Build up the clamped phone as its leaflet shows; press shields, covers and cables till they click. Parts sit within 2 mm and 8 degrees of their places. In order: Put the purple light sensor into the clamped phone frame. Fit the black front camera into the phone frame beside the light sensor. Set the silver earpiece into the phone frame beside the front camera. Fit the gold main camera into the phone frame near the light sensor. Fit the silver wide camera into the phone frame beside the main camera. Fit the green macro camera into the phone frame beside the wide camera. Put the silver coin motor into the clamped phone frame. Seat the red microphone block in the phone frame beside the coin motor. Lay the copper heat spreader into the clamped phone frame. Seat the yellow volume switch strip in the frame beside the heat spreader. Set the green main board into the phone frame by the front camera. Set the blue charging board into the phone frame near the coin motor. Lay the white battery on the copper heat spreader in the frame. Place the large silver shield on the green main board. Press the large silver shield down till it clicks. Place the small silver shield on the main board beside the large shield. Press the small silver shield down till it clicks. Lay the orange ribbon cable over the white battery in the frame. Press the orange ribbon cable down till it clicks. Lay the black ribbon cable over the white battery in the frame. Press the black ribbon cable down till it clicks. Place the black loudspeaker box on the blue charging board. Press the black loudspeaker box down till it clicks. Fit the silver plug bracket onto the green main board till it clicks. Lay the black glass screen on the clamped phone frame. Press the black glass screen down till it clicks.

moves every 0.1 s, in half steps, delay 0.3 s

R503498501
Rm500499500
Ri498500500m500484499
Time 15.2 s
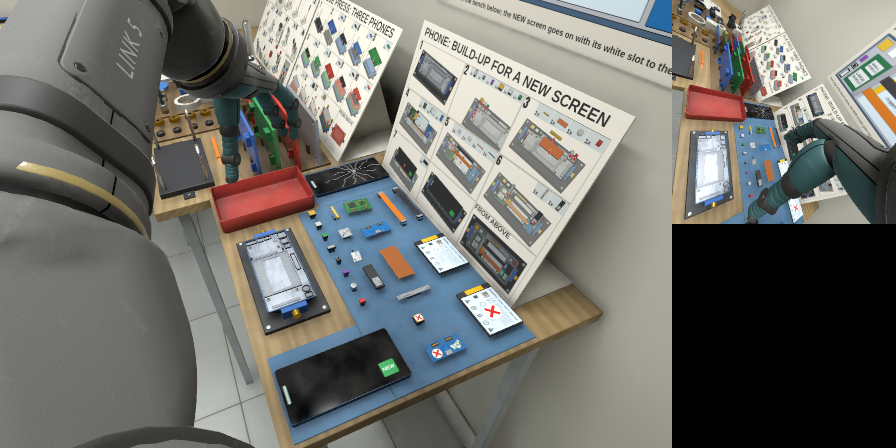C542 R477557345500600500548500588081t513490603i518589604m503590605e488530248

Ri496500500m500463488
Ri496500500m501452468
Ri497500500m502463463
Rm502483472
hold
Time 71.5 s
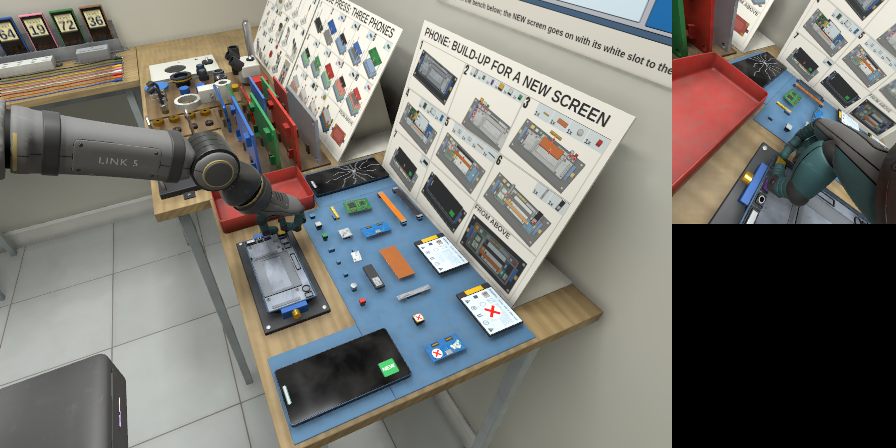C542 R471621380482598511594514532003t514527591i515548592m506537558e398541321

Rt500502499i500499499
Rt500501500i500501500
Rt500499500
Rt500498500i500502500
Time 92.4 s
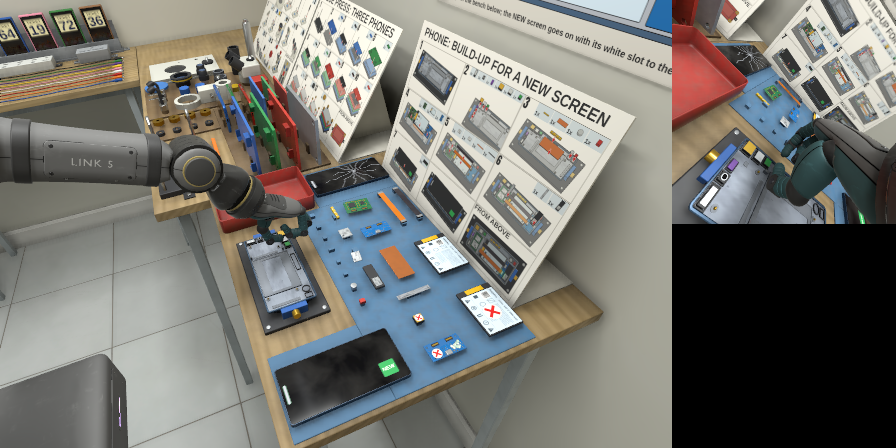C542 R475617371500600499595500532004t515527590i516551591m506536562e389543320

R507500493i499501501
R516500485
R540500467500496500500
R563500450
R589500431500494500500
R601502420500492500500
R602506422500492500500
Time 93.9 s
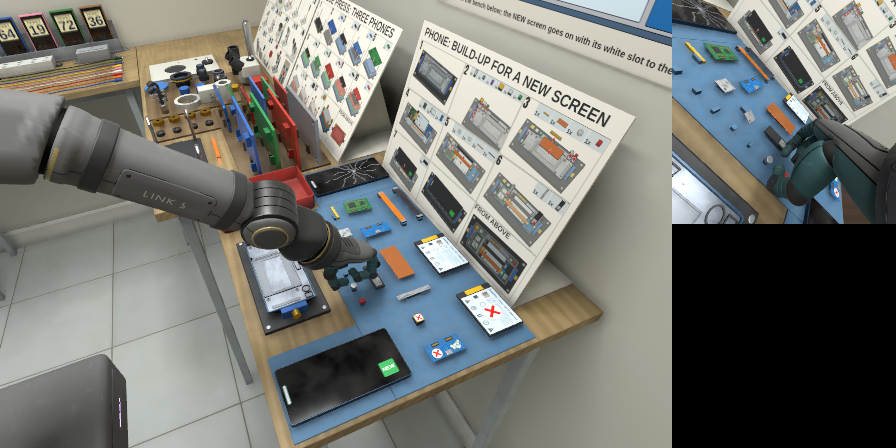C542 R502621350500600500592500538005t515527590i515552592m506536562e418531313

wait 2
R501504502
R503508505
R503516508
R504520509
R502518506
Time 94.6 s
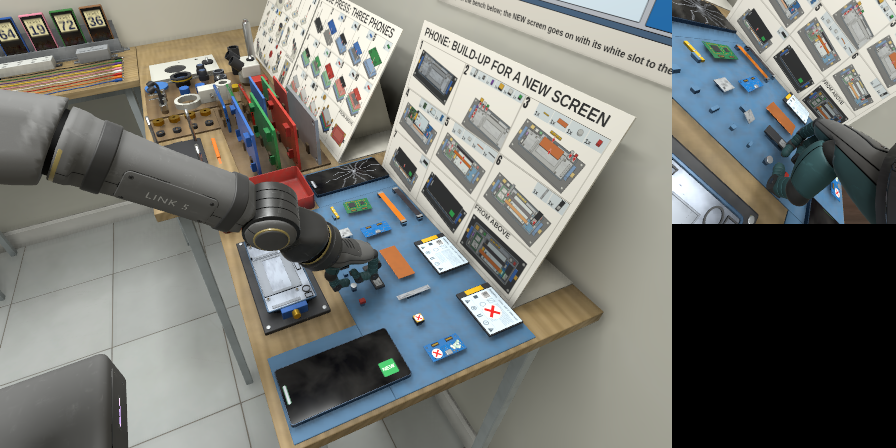C542 R502621350500600500592500538005t515527590i515552592m506536562e418531314

R502512503
hold
hold
hold
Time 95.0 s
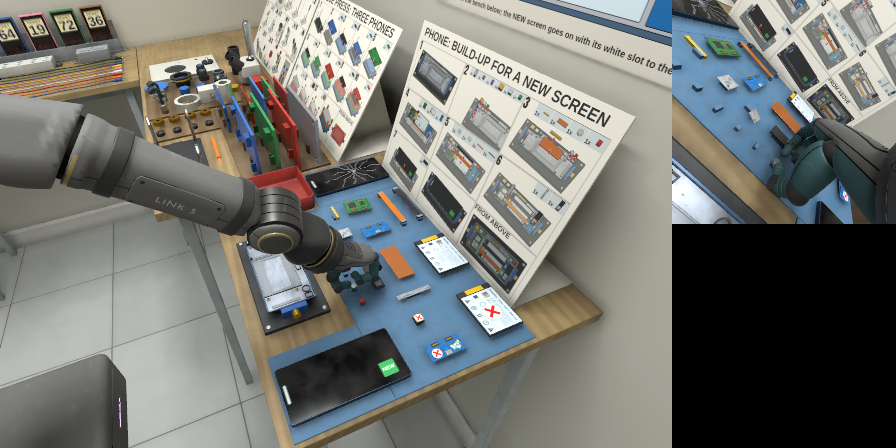C542 R502624352500600500592500538005t515527590i515552592m506536562e419533315

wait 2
Rt500505501i501495500
Rt500502500i501497499
hold
Ri500499499
Rt500501499i500498499m500500499
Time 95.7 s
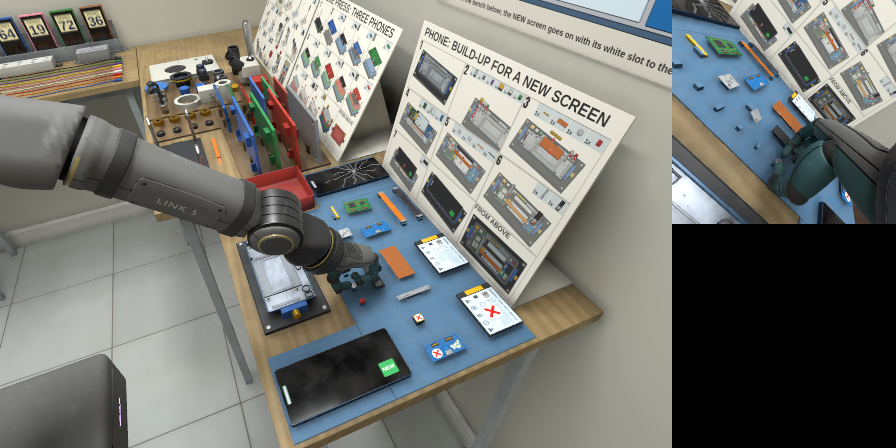C542 R502625352500600500592500538001t515529590i516549591m506536562e419533315

Rt500501500i500499500m500500501
Rt499500500
Rt500501500i500499500m500500499
Rm500500497
Rt500502500i500498500
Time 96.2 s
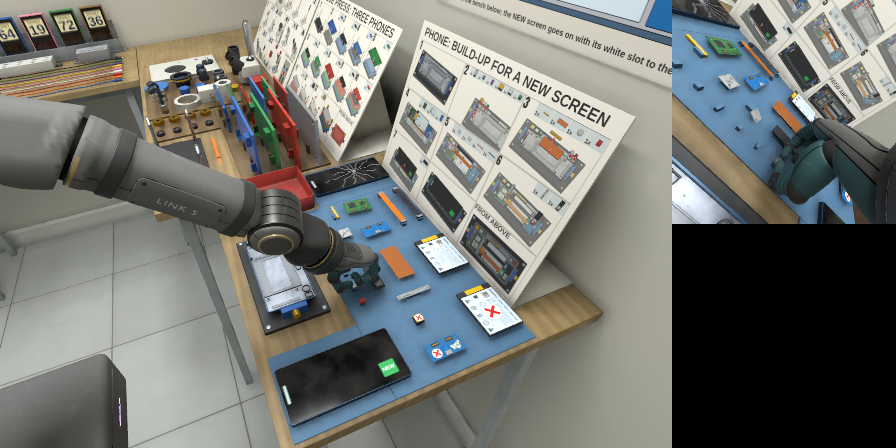C542 R502625352500600500592500538000t515530590i516548591m506536562e419533315

R502496499m500500497
R502488499t500502499
R494474499502500503500i500498499m500500498
R482460495503500508500
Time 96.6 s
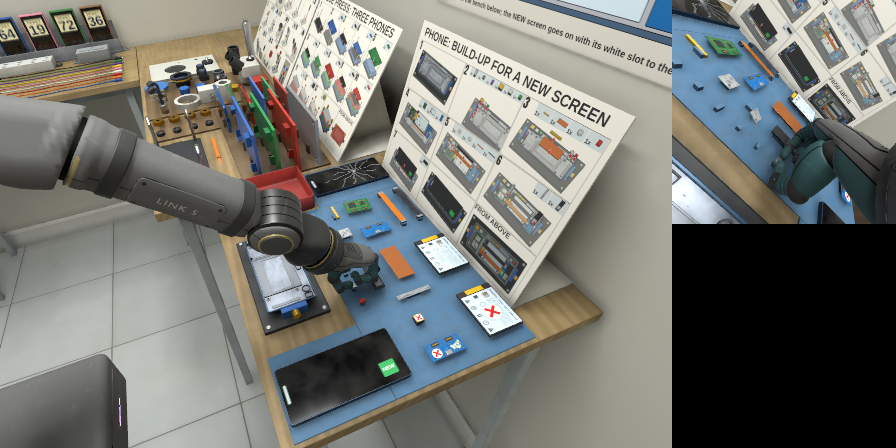C542 R502624352500600500592500538000t514530590i515547592m506536559e419533315

R457458492508500516500
R430470488516500528500
R420486487518500531500
R433496489516500528500
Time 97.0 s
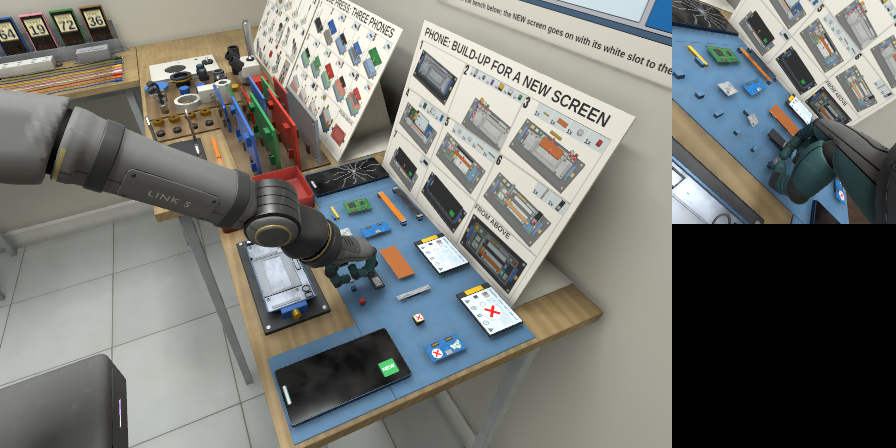C542 R499619351497600502592503538000t514530590i515547592m506536558e416530313

R457500492509500518500
R481500496
hold
hold
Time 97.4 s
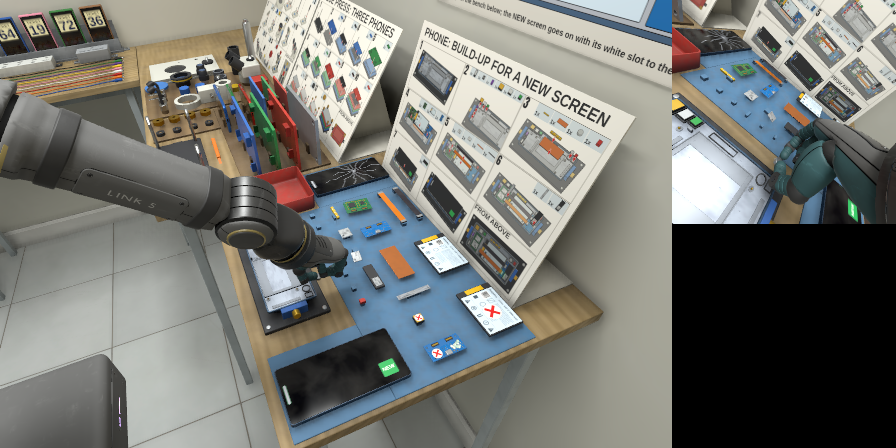C542 R486617350481597511591513539000t514530590i515547592m506536558e415523304

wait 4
R499502498
R496504498
R491510494
R489514490503500501500
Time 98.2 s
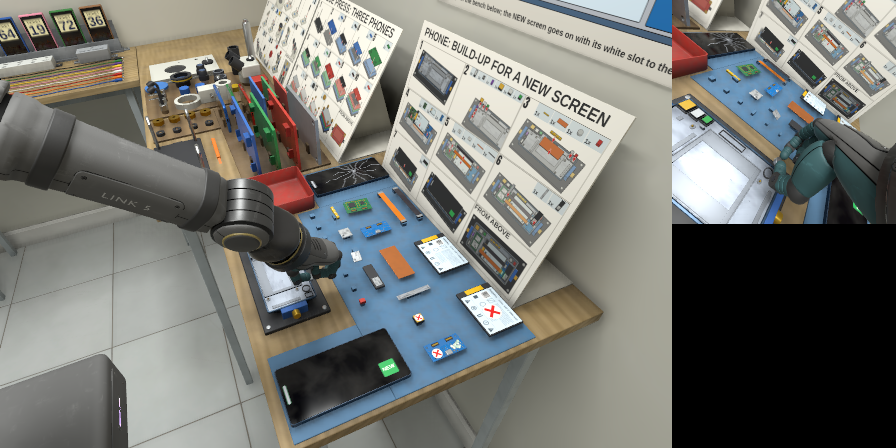C542 R486617350479597512591515539000t514530590i515547592m506536558e415523304

R490516492
R494512494
Re498502504
R499502498
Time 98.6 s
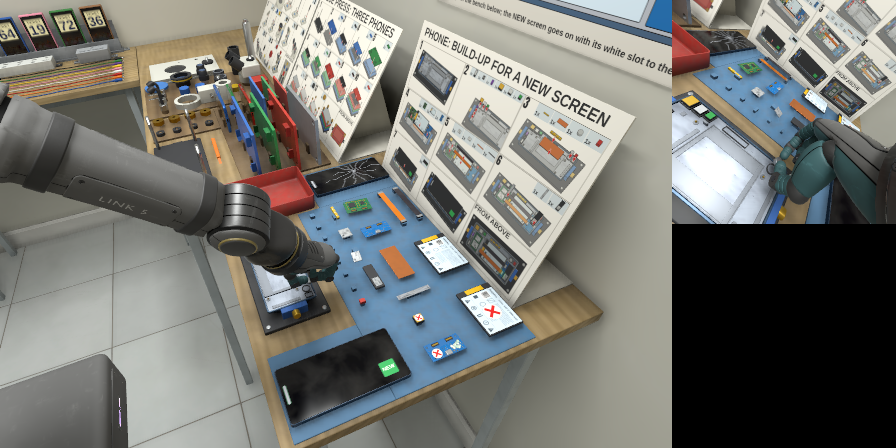C542 R484620349479597513591514539000t514530590i515547592m506536558e416522302

R501504497
R502506499e498504508
R502506499e498504508
R502502499e497504507
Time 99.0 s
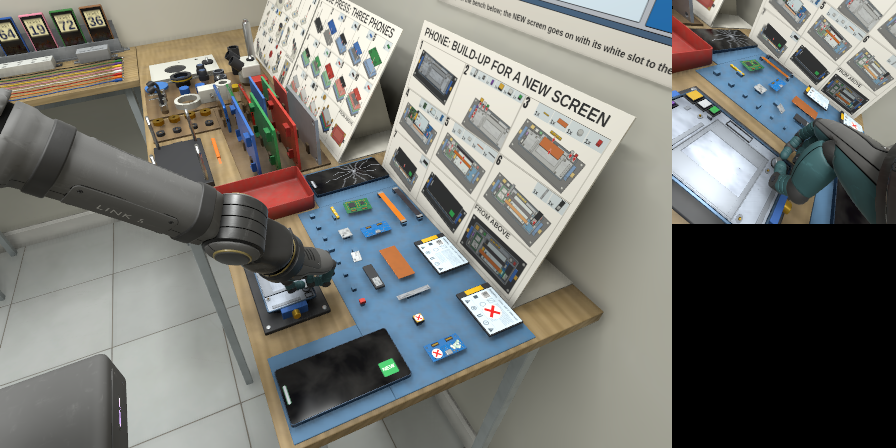C542 R483620349479597513591514539000t514530590i515547592m506536558e416522303

R503500498e498502504
Re498504504
R505498497
hold
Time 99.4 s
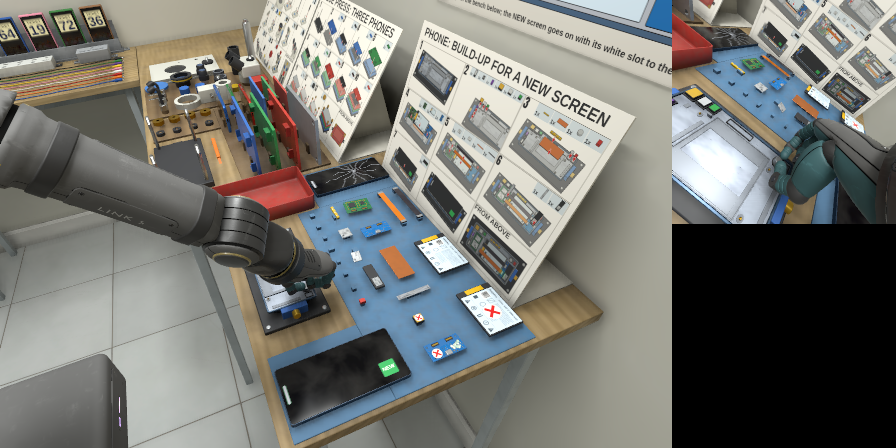C542 R483621349479597513591514539000t514530590i515547592m506536558e415523304

hold
R502500499
hold
hold
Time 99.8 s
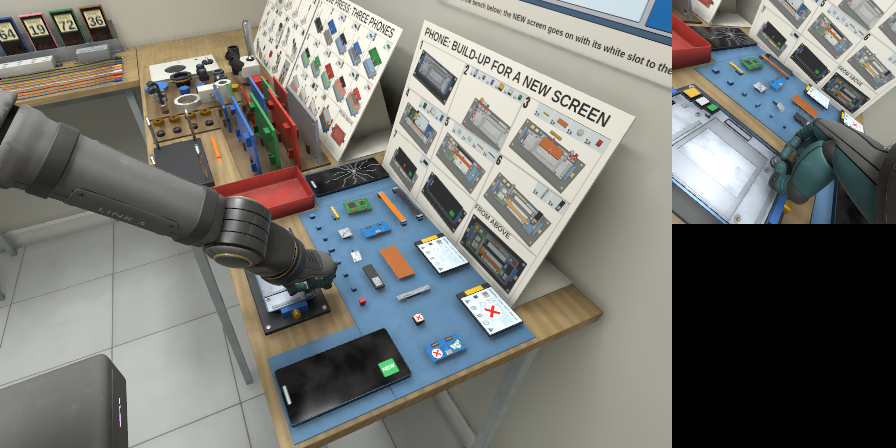C542 R484621348479597513591514539000t514530590i515547591m506536557e415523304

Rt500501500
Rt500501500i500501500
Rt500499500
Rt500498500i500502500
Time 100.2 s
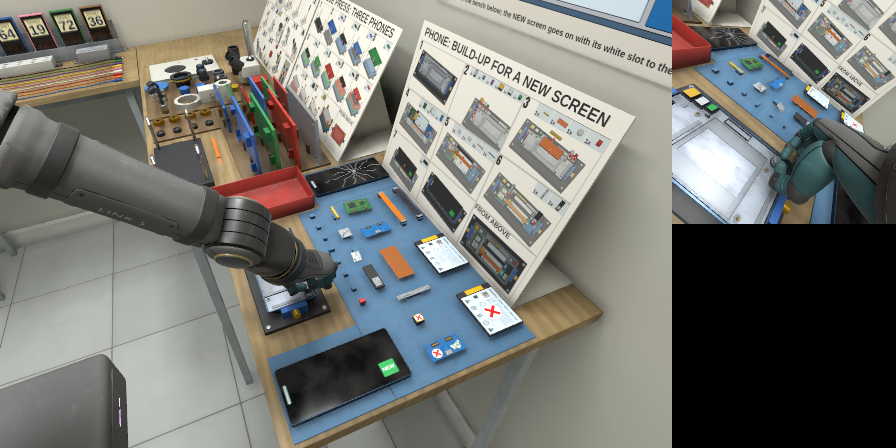C542 R484621348479597513591514539000t514530590i515547591m506536557e415523304

Rt500496500i499504500
Rt500497500m500500502
Rm500500504
hold
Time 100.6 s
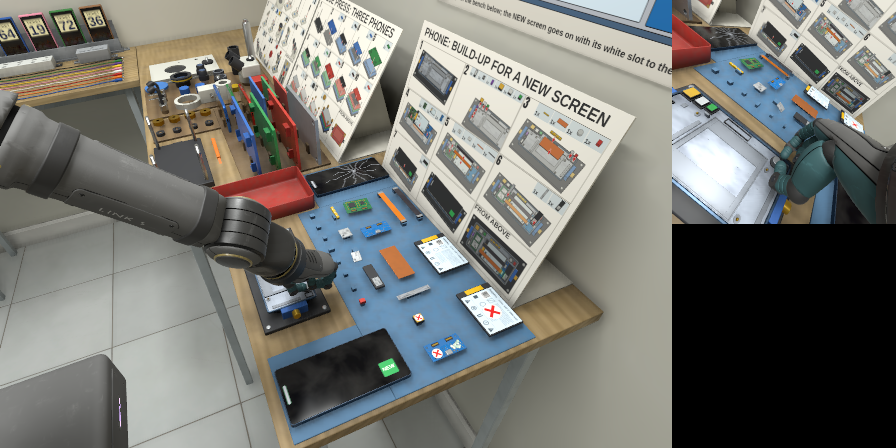C542 R484621348479597513591514539001t514529590i515548591m506536557e415523304

R502498499i500501500
R502494499499500498500m500500502
R501488497493498490500
R498480497485498477500
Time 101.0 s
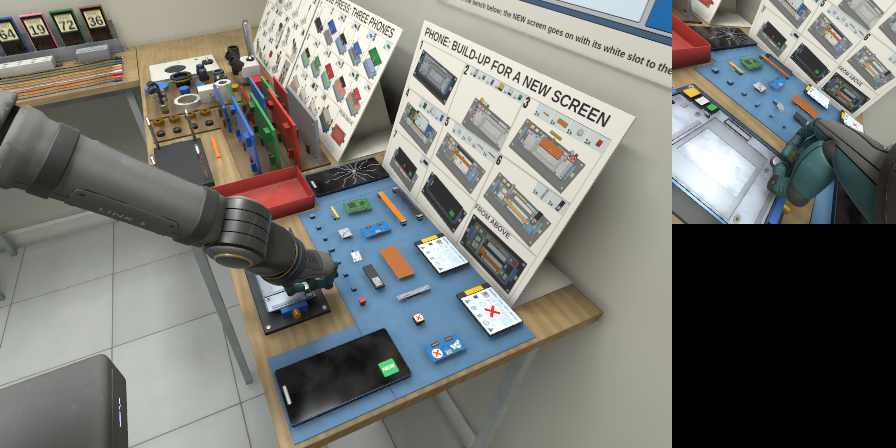C542 R484621348479597513591514539005t514527590i515552592m506536561e415523304

R498480497479498468500
R499482498482498469500
R502488499488498477500
hold
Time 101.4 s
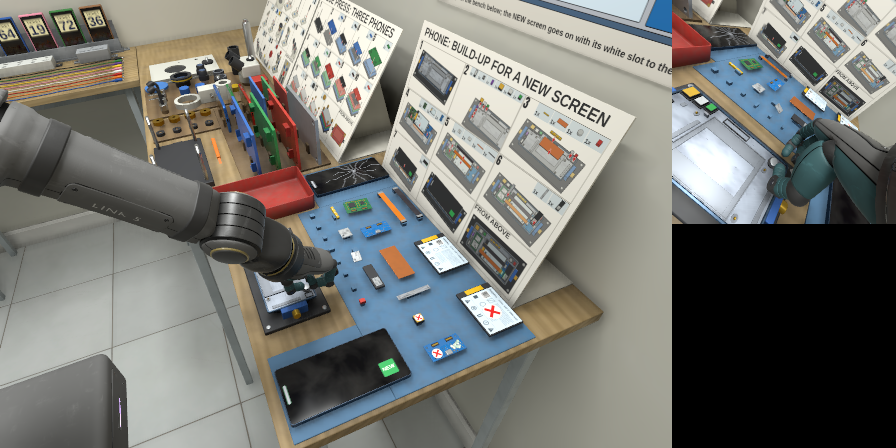C542 R484619348487599507592509539005t514526590i515552592m506536562e409524306

hold
hold
hold
hold
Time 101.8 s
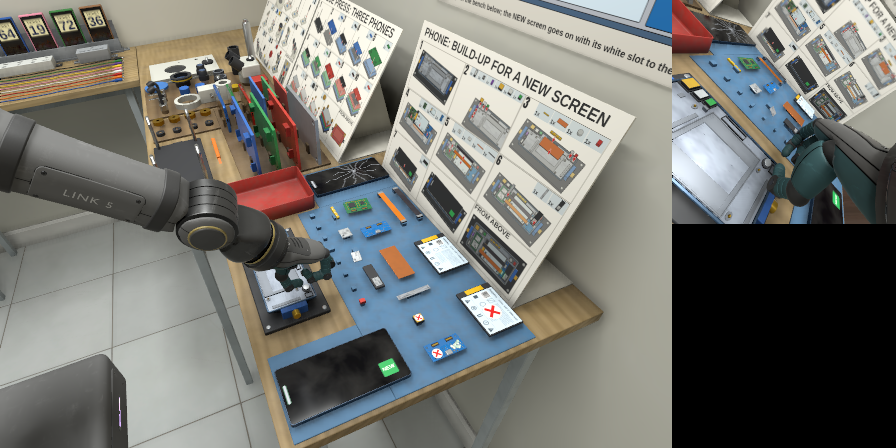C542 R484617348500600500592500540005t514526590i515552592m506536562e403526308

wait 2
R516500495500502500500
R537500490500506500500
R576506482500512500500
R605510475500516500500
R602516474500516500500
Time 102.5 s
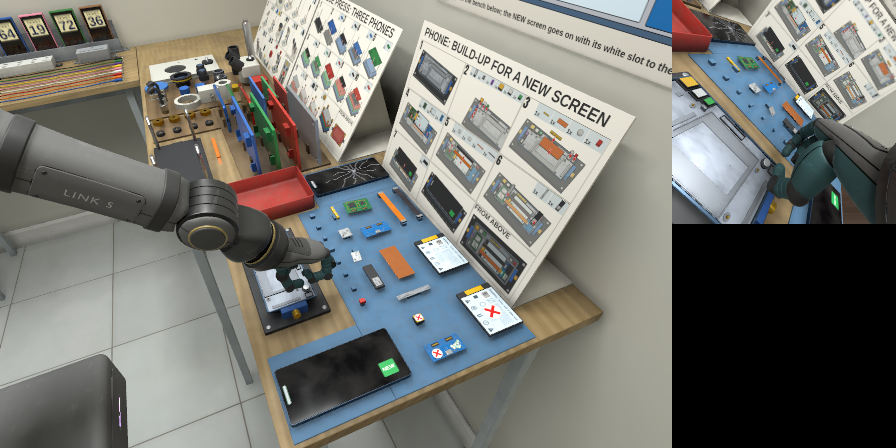C542 R486617347500600500592500539005t514526590i515552592m506536562e404526309

R575518480500512500500
R538512489
hold
hold
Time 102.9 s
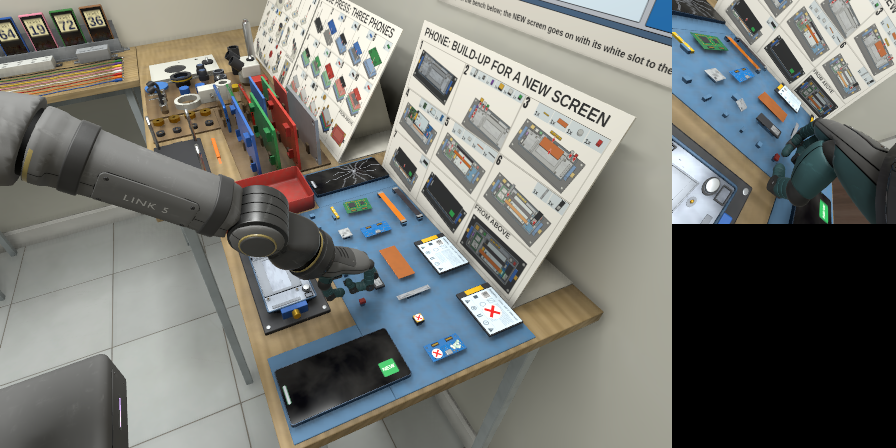C542 R503620343499600499595501530005t514527590i515552592m506536562e415531314

hold
hold
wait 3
R502504503
R503508505
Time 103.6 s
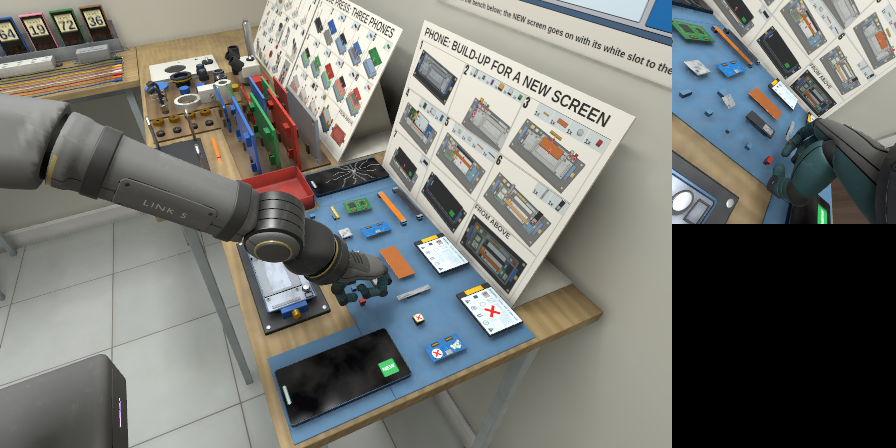C542 R504621342500600499596500529005t514527590i515552592m506536562e417532314

R504516509
R504520509
R504518507
R502512503
hold
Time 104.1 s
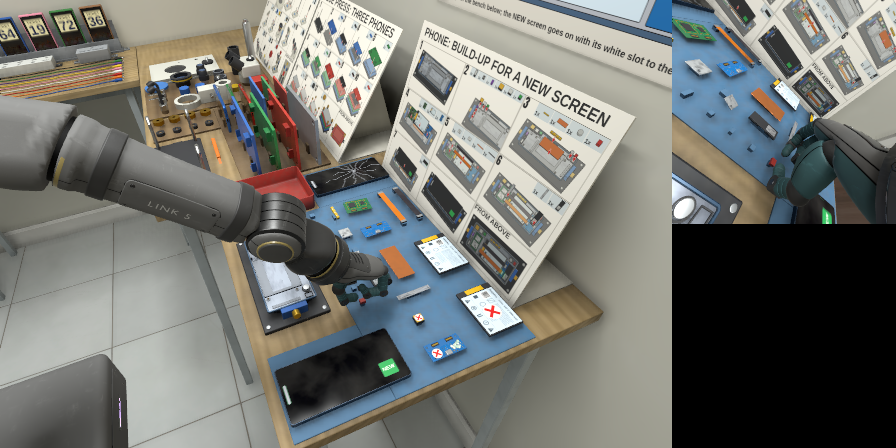C542 R505623344500600499596500529005t514527590i515552592m506536562e417533316

hold
hold
hold
hold
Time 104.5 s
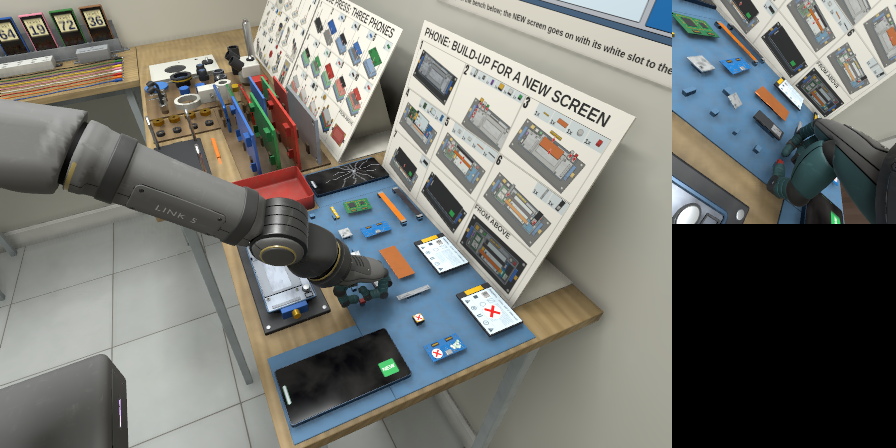C542 R505625345500600499596500529005t514527590i515552592m506536562e418534316

Rt500505500i500495500
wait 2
Rt500499500i500499500
Rt501500499i501498499m500500498
hold
Rt500501499i500498499m500500497
